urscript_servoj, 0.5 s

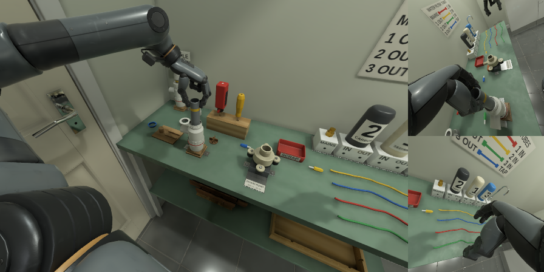R joints 94 100 -67 120 -97 89 -110, 480 -267 233, 0 0 -100, 87 -49 0, 74, tips 17 1 123, 28 92 125, 6 92 124, -13 40 67. L joints 122 104 -106 114 132 -63 -30, 506 288 226, -2 -1 -100, -55 84 0, 24, tips 16 -26 123, 25 -67 125, 6 -65 124, -14 -42 56. Torso joints 521. Base. Camera 124 41 483, 65 36 -66, 49 -87 0
servoj([1.6380, 1.7446, -1.1762, 2.0890, -1.6978, 1.5505, -1.9194]) # right
rq_move(59) # right
set_thumb([0.017, 0.001, 0.123]) # right
set_index([0.028, 0.092, 0.125]) # right
set_middle([0.006, 0.092, 0.124]) # right
set_ring([-0.013, 0.040, 0.067]) # right
servoj([2.1335, 1.8170, -1.8544, 1.9825, 2.3048, -1.1051, -0.5194]) # left
rq_move(192) # left
set_thumb([0.016, -0.026, 0.123]) # left
set_index([0.025, -0.067, 0.125]) # left
set_middle([0.006, -0.065, 0.124]) # left
set_ring([-0.014, -0.042, 0.056]) # left
set_torso([0.521])
set_base([0.000, 0.000, 0.0000])

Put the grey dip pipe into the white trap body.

servoj([1.6381, 1.7455, -1.1761, 2.0898, -1.6976, 1.5503, -1.9193]) # right
set_thumb([0.017, 0.002, 0.123]) # right
set_middle([0.006, 0.091, 0.124]) # right
set_ring([-0.013, 0.040, 0.066]) # right
servoj([2.0623, 1.8313, -1.8787, 2.0368, 2.2703, -1.0142, -0.5464]) # left
rq_move(231) # left
set_thumb([0.018, -0.043, 0.119]) # left
set_index([0.024, -0.058, 0.122]) # left
set_middle([0.006, -0.058, 0.122]) # left
set_ring([-0.014, -0.043, 0.056]) # left
